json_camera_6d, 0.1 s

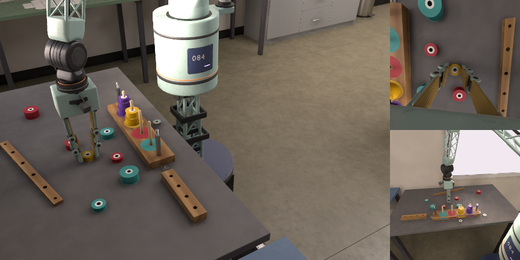R -353 71 1240, 1 83 56, -88 28 -39, 39. Base. Camera 1574, -1 -83 -56
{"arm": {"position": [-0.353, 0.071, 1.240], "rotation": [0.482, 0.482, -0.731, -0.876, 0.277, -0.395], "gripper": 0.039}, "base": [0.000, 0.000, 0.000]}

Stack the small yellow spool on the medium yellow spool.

{"arm": {"position": [-0.345, 0.044, 1.236], "rotation": [0.481, 0.482, -0.732, -0.876, 0.276, -0.394], "gripper": 0.000}, "base": [0.000, 0.000, 0.000]}
